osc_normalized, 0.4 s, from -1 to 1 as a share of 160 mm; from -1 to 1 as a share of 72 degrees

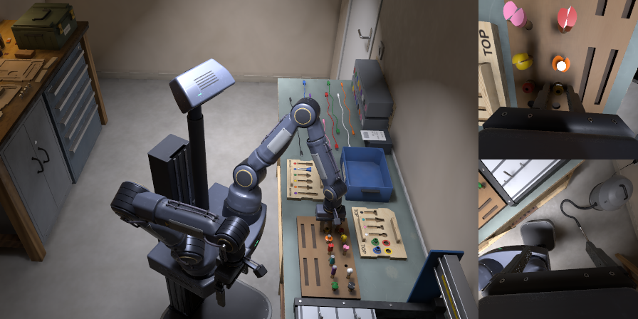R 312 -318 358, 0 0 -100, 0 -100 0, 110. L 388 269 46, 0 0 -100, -88 -48 0, 34. Base. Camera 685 -892 1426, -39 64 -66, 85 52 0

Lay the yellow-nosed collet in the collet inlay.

[0.000, 0.000, 0.000, 0.000, 0.000, 0.000, -1.00, 0.000, -0.003, -0.004, 0.000, 0.000, 0.000, 0.72, 0.000, 0.000, 0.000]
